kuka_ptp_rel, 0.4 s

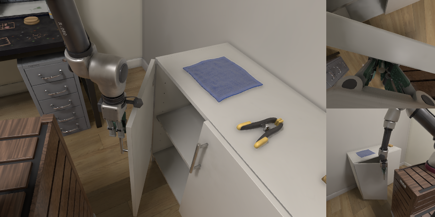R joints -61 45 122 -2 13 84, 544 284 716, 0 -1 -100, -36 -93 0, 11. Camera 559 -221 1303, 19 70 -69, 98 -21 6

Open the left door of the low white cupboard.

PTP_REL {A1 -11.47, A2 0.79, A3 -2.39, A4 0.85, A5 1.60, A6 26.32}
GRIP(0.0)
